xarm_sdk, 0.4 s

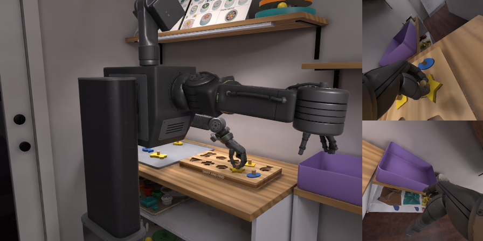R 402 -400 218, 0 1 -100, 85 -52 0, 81, tips 13 -10 103, 18 89 104, 3 90 105, -11 90 102, -24 88 86. L 497 -47 59, 0 0 -100, -33 94 0, 9, tips 13 -29 104, 20 -50 105, 5 -51 104, -8 -35 47, -18 -35 43. Base. Camera -526 -718 480, 70 69 -18, 70 -71 -1
right.set_servo_cartesian([401.6, -400.2, 217.6, -179.8, -0.4, 58.5])
right.set_gripper_position(850)
right.move_thumb(12.6, -10.4, 103.3)
right.move_index(17.7, 89.0, 104.3)
right.move_middle(3.3, 89.6, 105.3)
right.move_ring(-10.5, 89.9, 102.2)
right.move_little(-23.7, 87.8, 85.8)
left.set_servo_cartesian([497.3, -46.6, 58.7, -179.9, 0.0, -160.9])
left.set_gripper_position(95)
left.move_thumb(13.3, -29.0, 103.8)
left.move_index(20.2, -50.2, 105.0)
left.move_middle(5.5, -51.1, 104.5)
left.move_ring(-8.2, -35.1, 47.4)
left.move_little(-18.2, -34.8, 42.7)
base.move(0.0, 0.0, 0.0)

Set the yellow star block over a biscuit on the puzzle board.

right.set_servo_cartesian([401.7, -400.2, 217.5, -179.9, -0.3, 58.6])
left.set_servo_cartesian([497.6, -46.1, 51.5, -179.9, 0.0, -160.8])
left.set_gripper_position(0)
left.move_thumb(14.7, -39.1, 100.7)
left.move_index(19.0, -44.3, 103.1)
left.move_middle(5.3, -46.4, 102.6)
left.move_ring(-8.2, -36.1, 46.4)
left.move_little(-17.9, -34.9, 42.6)
base.move(0.1, -0.1, 0.0)
